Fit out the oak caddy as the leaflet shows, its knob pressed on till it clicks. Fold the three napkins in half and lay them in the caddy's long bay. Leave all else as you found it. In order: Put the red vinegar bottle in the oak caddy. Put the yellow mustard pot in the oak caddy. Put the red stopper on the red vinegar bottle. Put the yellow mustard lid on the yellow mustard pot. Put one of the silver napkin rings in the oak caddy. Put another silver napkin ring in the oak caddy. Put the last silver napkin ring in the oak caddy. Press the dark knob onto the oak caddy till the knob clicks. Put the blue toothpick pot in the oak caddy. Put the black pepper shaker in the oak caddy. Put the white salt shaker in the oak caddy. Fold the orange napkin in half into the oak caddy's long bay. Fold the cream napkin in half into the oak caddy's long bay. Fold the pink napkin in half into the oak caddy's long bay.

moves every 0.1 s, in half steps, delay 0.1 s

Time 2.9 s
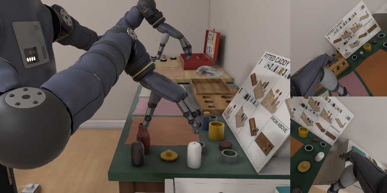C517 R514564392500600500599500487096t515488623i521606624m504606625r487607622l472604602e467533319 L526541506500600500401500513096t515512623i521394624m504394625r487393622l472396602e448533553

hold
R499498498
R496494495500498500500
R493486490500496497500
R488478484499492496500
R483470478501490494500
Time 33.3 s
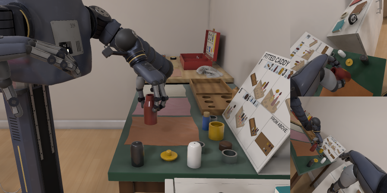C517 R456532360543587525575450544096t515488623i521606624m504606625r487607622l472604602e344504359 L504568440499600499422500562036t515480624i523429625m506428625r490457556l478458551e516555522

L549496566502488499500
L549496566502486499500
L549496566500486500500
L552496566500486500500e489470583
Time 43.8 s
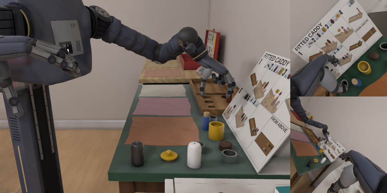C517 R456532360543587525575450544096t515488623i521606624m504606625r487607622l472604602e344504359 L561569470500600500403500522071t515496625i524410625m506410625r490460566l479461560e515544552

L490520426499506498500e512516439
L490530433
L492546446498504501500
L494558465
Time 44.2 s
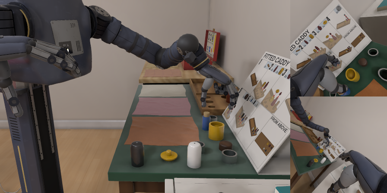C517 R456532360543587525575450544096t515488623i521606624m504606625r487607622l472604602e344504359 L559575454500600500403500526071t515496625i524410625m506410625r490460566l479461560e518547539

L496560485
L498554497
L501542502
L501530502
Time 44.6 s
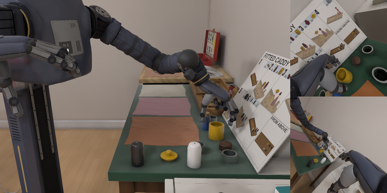C517 R456532361543587525575450544096t515488623i521606624m504606625r487607622l472604602e344504359 L558587451499600500404499527071t515496625i524410625m506410625r490460566l479461560e516552535

L500520500
L498512501
hold
hold
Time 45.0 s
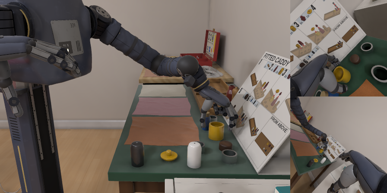C517 R456532360543587525575450544096t515488623i521606624m504606625r487607622l472604602e344504359 L558591451499600500404499527071t515496625i524410625m506410625r490460566l479461560e514554536

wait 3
Lt500497500i500505500m500505500
hold
Lt500497500m500505500
Lt500497500i500505500m500505500
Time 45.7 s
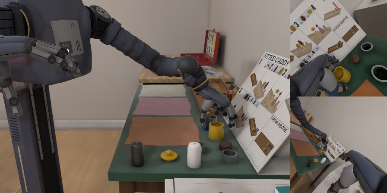C517 R456532360543587525575450544096t515488623i521606624m504606625r487607622l472604602e344504359 L558591451499600500404499527064t515494625i524415625m506415625r490460566l479461560e514554536

Lt500497500i500505500m500505500
Lt500497500i500505500m500505500
Lt500497500i500505500m501505500
Lt500496500i500505500m501505500
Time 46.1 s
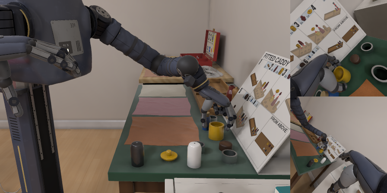C517 R456532360543587525575450544096t515488623i521606624m504606625r487607622l472604602e344504359 L558591451499600500404499527056t515491625i523420625m506420626r490460566l479461560e514554536

Li500505500m500505500
Lt500496500i500505500m500501500
Lt500496500i500505500
Lt500495500i500502500
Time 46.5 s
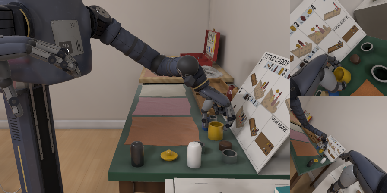C517 R456532360543587525575450544096t515488623i521606624m504606625r487607622l472604602e344504359 L558591451499600500404499527047t515486625i524426626m506424626r490460566l479461560e514554536

Lt500497499i500502499m500503499
Lt500490499i499506499m500507499r500500498l500499498
Lt501484497i499509498m500509497r500500497l501500497
Lt501483497i499509498l501500497
Lt501481497i499510498m499509498r500500497l501500497
Lt501482497r500500497
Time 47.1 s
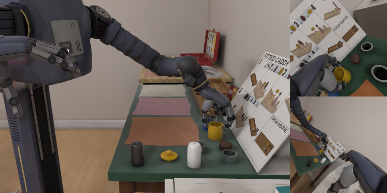C517 R456532360543587525575450544096t515488623i521606624m504606625r487607622l472604602e344504359 L558591451499600500404499527043t515485624i524427625m507426625r490460564l479461557e514554536

Lr500500497l500500498
Lr500500497l500500498
hold
L500496500r500499497l500499498
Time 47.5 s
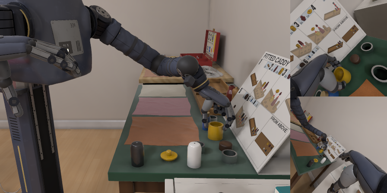C517 R456532360543587525575450544096t515488623i521606624m504606625r487607622l472604602e344504359 L558591451499600500404499527043t515485624i523427625m506426625r490460560l479461554e514554536

L500492500
L500482500
L500470500r499499499l500499499
L500458500
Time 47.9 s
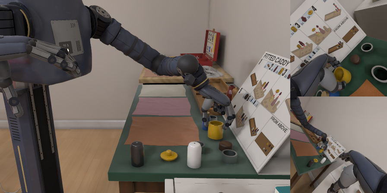C517 R456532360543587525575450544096t515488623i521606624m504606625r487607622l472604602e344504359 L558589451499600500404500527043t515485624i523427625m506427625r490459558l479460552e515554536

L499446498e518476497
L501434504r500499499l500499499
L501428514
L502440533500498500500
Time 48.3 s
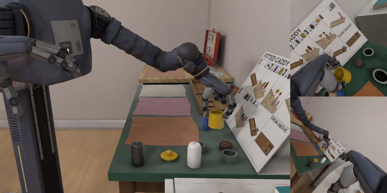C517 R456532360543587525575450544096t515488623i521606624m504606625r487607622l472604602e344504359 L558578451500600500404500527043t515485624i523427625m506427625r490459557l478459552e518549535

L507464560500496500500
L510486577501494502500
L511496582501494502500
L511498582500494500500
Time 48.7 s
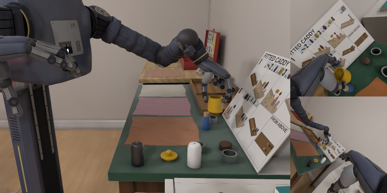C517 R456532360543587525575450544096t515488623i521606624m504606625r487607622l472604602e344504359 L559570463499600500403499524043t515485624i523427625m506427625r490458556l478458551e518545544

L510498580500494500500
L511498582500494500500e475472573
L511498582500494500500
L509500583500494500500
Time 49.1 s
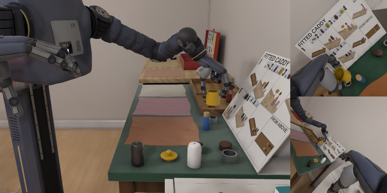C517 R456532360543587525575450544096t515488623i521606624m504606625r487607622l472604602e344504359 L561570480500600500402500520043t515485624i523427625m506427625r490458556l478458551e512541560

L511498582500494500500
L511498582500494500500
L510498580500496500500
L510500580500496500500
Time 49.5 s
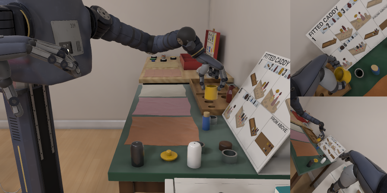C517 R456532361543587525575450544096t515488623i521606624m504606625r487607622l472604602e344504359 L564570498500600500401500515043t515485624i523427625m506427625r490458556l478458551e505534574

L511498582500494500500
L511498582500494500500
L511498582500494500500
L511500582500494500500
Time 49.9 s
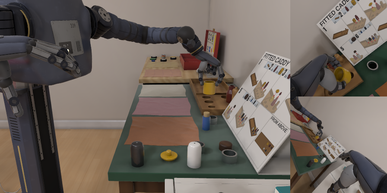C517 R456532361543587525575450544096t515488623i521606624m504606625r487607622l472604602e344504359 L566569515500600500401500512043t515485624i523427625m506427625r490458556l478458551e496522586

L511498582502494499500
L517498580502494499500
L524502577500492500500
L539506566
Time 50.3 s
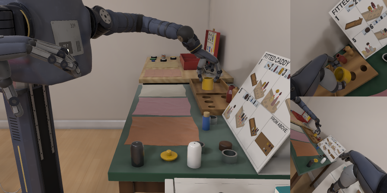C517 R456532361543587525575450544096t515488623i521606624m504606625r487607622l472604602e344504359 L568569533500600500400500507043t515485624i523427625m506427625r490458556l478458551e488507592

L557510547
L572512526500498500500
L578514512
L572516504
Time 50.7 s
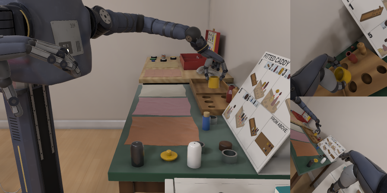C517 R456532361543587525575450544096t515488623i521606624m504606625r487607622l472604602e344504359 L580572544500600500400500505043t515485624i523427625m506427625r490458556l478458551e490511591

L560522500e534556465
L542528499e529534471
L519532499e515520484
L503530498e501516494
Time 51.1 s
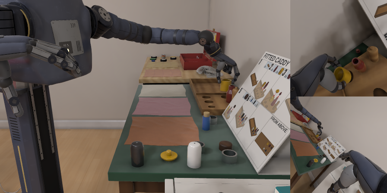C517 R456532361543587525575450544096t515488623i521606624m504606625r487607622l472604602e344504359 L593577544499600500400499504043t515485624i523427625m506427625r490458556l478458551e498524584

L499520498e499508498
L500510500
hold
hold
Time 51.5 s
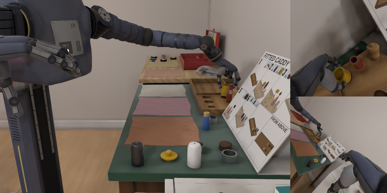C517 R456532361543587525575450544096t515488623i521606624m504606625r487607622l472604602e344504359 L593582544500600500400500504043t515485624i523427625m506427625r490458556l478458551e498526583

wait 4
L498500501
L500502500
L501504502
L501506502
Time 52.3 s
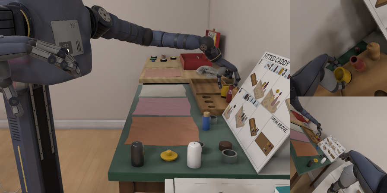C517 R456532361543587525575450544096t515488623i521606624m504606625r487607622l472604602e344504359 L593582544500600500400500504043t515485624i523427625m506427625r490458556l478458551e498526583

L501508502
L500508500
L500508500
L500508500
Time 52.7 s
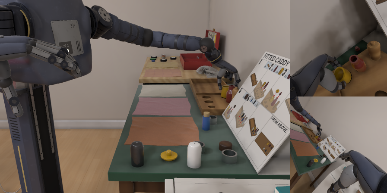C517 R456532361543587525575450544096t515488623i521606624m504606625r487607622l472604602e344504359 L594584544500600500400500504043t515485624i523427625m506427625r490458556l478458551e498527583

L500510500
L500510500t500482497i499510498m501509497r500499499
L499510498
L499508498
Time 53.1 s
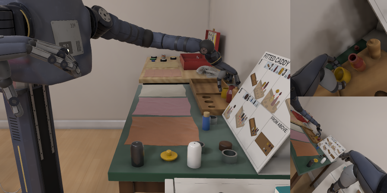C517 R456532361543587525575450544096t515488623i521606624m504606625r487607622l472604602e344504359 L594586545500600500400500504043t515485624i523427625m506427625r490458556l478458551e498528582

L500508500
L500508500
L498508501
L498506501
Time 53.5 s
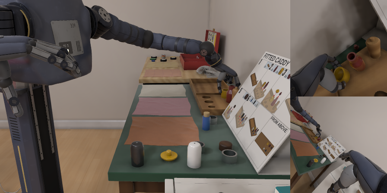C517 R456532361543587525575450544096t515488623i521606624m504606625r487607622l472604602e344504359 L594588544500600500400500504043t514485624i524427625m507427625r490457556l478458551e498529582

hold
hold
Lt502482497
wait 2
L500504500t501491499i499505499m500504499
Lt499500500i500501500m500501500
Lt500501500i500498500m500499500
Lt500502500i500497500m500497500
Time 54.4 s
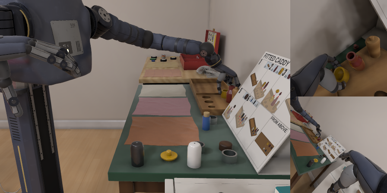C517 R456532360543587525575450544096t515488623i521606624m504606625r487607622l472604602e344504359 L594589544500600500400500504045t515486624i524427625m507426625r490457556l478458551e498529582

Lt500503500i500496500m500496500
Lt500507500i500491500m500490500r500501502l500501501
Lt500507500i500490500m500490500r500502506l501503503
Lt500504500i500492500r500501504l500501504
